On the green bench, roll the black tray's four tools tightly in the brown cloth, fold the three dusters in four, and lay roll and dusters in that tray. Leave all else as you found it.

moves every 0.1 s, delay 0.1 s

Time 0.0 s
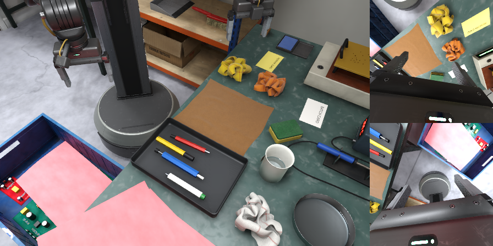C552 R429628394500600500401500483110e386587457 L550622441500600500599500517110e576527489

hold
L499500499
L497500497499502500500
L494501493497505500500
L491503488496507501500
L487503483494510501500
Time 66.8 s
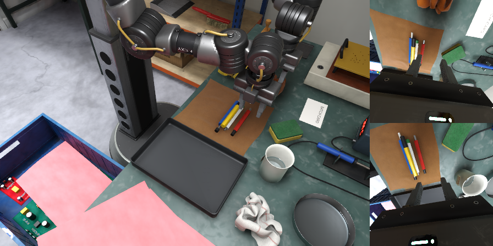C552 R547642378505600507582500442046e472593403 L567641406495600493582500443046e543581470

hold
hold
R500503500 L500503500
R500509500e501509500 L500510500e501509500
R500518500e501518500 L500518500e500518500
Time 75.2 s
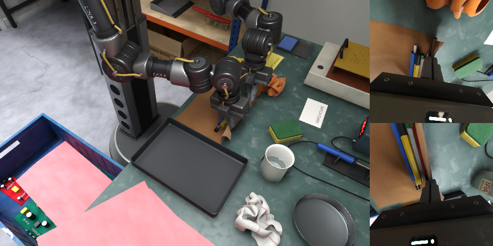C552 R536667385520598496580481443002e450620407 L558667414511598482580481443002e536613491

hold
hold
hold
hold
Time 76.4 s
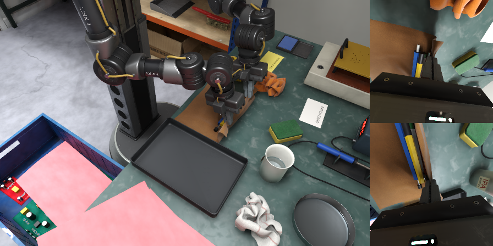C552 R535665385525597493579476444002e446621406 L556664415515597479579476444002e535615494

hold
L500499500500500499500
hold
hold
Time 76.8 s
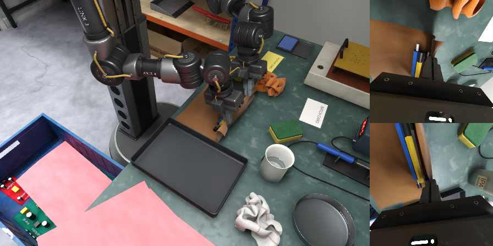C552 R535664386526596492579474444002e445621406 L556663415516596478579474444002e534615494

hold
hold
R496501502497500497500 L498501502497500496500
R493502504495500493500 L494502504495500493500
R492503505494500491500e472500480 L492503506494500492500
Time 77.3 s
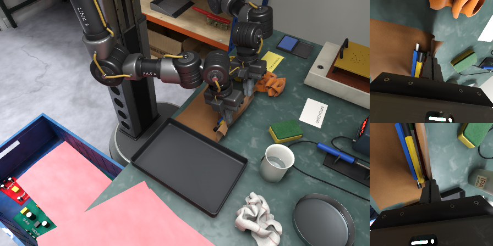C552 R534665386529595489578470445002e440621402 L555663415520595476578470445002e540614500

R492503506494500491500e475498476 L491504505493500492500
R493505506494500491500e478494465 L491506505493501491500
R493507505494499490500e483491459 L491508506493501491500
R494507504494499490500e489491465 L492509506493500491500
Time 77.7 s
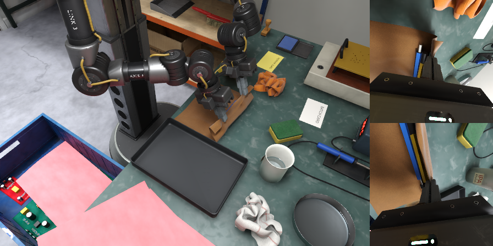C552 R531667389541589481573455448002e430618388 L551665417532589467573454449002e560606506

R493507504494500490500 L493509506494500491500
R494506504495500492500 L495507505495500492500
R495505503495500494500 L496506504496500494500
R496504502495500495500 L496506504496500495500
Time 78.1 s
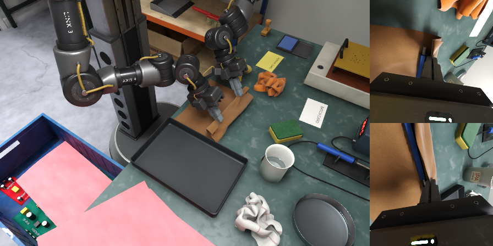C552 R528669390553581474567442453002e428617381 L549668419543581459566441454002e572594496

R498503501496500495500 L498505503497500495500
R499501500498500496500 L500502501498500496500
hold
hold
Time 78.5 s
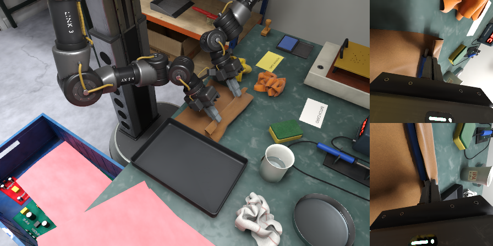C552 R527670391557576470563436456002e427617381 L548670420548576456563435456002e573590489

hold
R499500501500500500510 L500500501500500500510
R498500502 L499501501
R497500502 L497501501
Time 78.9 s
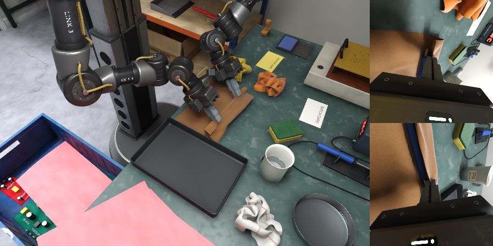C552 R527670391557576470563436456002e427617382 L548670420548576456563436456012e573590489

R497500502500500500517 L496500502500500500507
R496499503 L496499503
R495499504500500500507e500500499 L496499504500500500507
R494499504 L495499504
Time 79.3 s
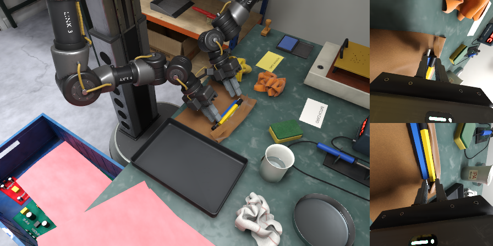C552 R525670392557576470563436456025e426617382 L547670421547576456563436456025e573590488

R494499504 L494499504
R493498505501500502500 L492499505501500502500
R492498506502500503505 L491498506503500503505
R491498507502500504500 L491498507503500504500
